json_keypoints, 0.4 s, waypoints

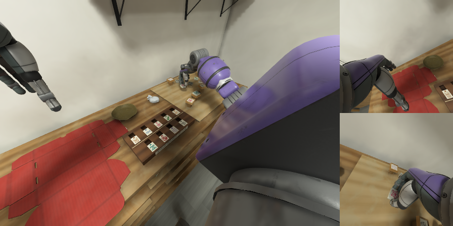R 492 -646 870, 0 -1 -100, 84 -54 0, 29, tips 15 26 124, 24 69 126, 6 70 125, -10 42 58. L 480 -64 1109, 0 0 -100, -100 0 0, 96, tips 15 12 123, 21 -106 124, 4 -106 125, -13 -107 122. Base. Head -52 43. Camera 158 -66 1239, 44 -58 -68, -79 -61 0
{"right": {"points": [491.9, -645.6, 990.3, 471.6, -633.2, 870.2, 512.6, -659.3, 870.4], "thumb": [14.5, 25.6, 124.1], "index": [24.0, 68.6, 125.6], "middle": [6.4, 69.7, 125.3], "ring": [-10.1, 41.7, 58.3]}, "left": {"points": [479.9, -63.3, 1229.0, 421.9, -63.8, 1109.0, 537.9, -63.9, 1109.0], "thumb": [15.1, 12.0, 123.1], "index": [21.1, -105.7, 124.2], "middle": [4.0, -106.3, 125.3], "ring": [-12.5, -106.9, 121.6]}, "base": [0.0, 0.0, 0.000], "head": [-0.916, 0.754]}

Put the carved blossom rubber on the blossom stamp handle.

{"right": {"points": [417.6, -578.5, 1013.3, 400.9, -575.9, 893.3, 434.0, -581.3, 893.3], "thumb": [16.7, 46.1, 118.3], "index": [22.9, 56.8, 122.5], "middle": [5.4, 60.7, 121.3], "ring": [-10.1, 42.6, 56.6]}, "left": {"points": [480.2, -63.2, 1228.8, 422.2, -63.7, 1108.8, 538.2, -63.7, 1108.8]}}
